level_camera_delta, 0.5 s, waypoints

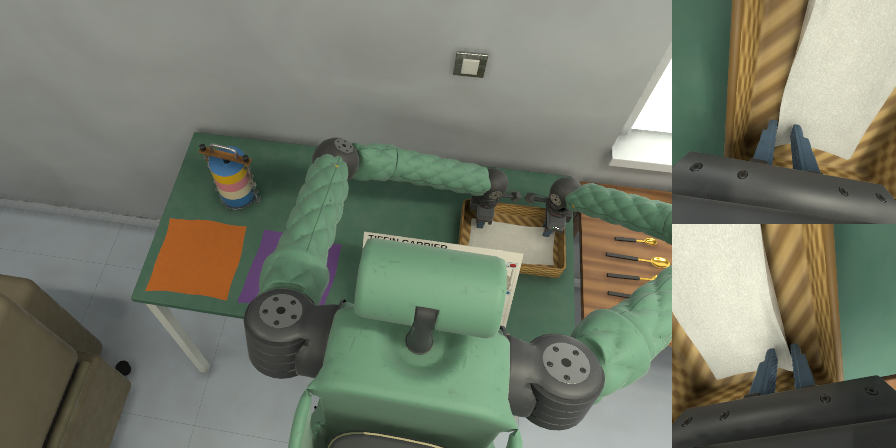R 581 1646 941, -1 100 1, 18 0 98, 20. L 381 1647 977, 0 100 0, -18 0 -98, 20. Base. Camera 1672, -4 86 51, 100 5 0

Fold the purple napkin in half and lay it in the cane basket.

R502490510 L502490510 B500500500
